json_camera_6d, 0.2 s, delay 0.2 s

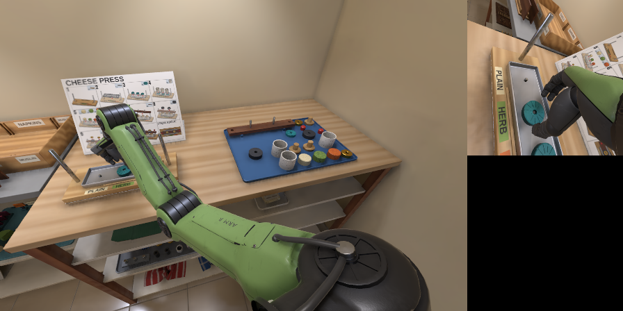R -383 26 599, 4 69 73, -92 -27 30, 55, tips 15 12 125, 24 81 125, 7 82 125, -10 40 66. Base. Head -38 41. Camera 1352, 0 -75 -66
{"arm": {"position": [-0.383, 0.026, 0.599], "rotation": [-0.397, 0.677, -0.620, -0.917, -0.265, 0.297], "gripper": 0.055, "thumb": [0.015, 0.012, 0.125], "index": [0.024, 0.081, 0.125], "middle": [0.007, 0.082, 0.125], "ring": [-0.010, 0.040, 0.066]}, "base": [0.000, 0.000, 0.000], "head": [-0.661, 0.721]}

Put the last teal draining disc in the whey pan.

{"arm": {"position": [-0.313, -0.047, 0.626], "rotation": [-0.644, 0.548, -0.533, -0.760, -0.380, 0.527], "gripper": 0.054, "thumb": [0.015, 0.012, 0.125], "index": [0.024, 0.081, 0.125], "middle": [0.007, 0.082, 0.125], "ring": [-0.010, 0.040, 0.065]}, "base": [0.000, 0.000, 0.000], "head": [-0.658, 0.722]}
